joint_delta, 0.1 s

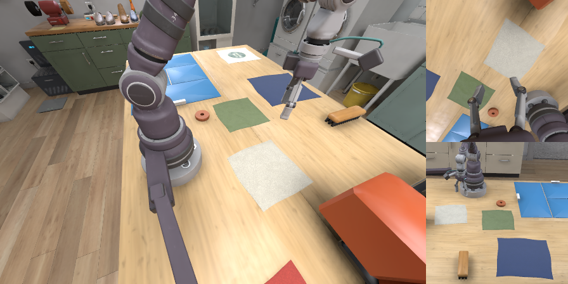R joints 15 28 5 82 6 71 23, 288 -63 177, -1 0 -100, -63 -77 0, 52. Camera 27 -268 382, 22 60 -77, 94 -35 0

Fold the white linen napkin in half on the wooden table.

R543586522455546458621500
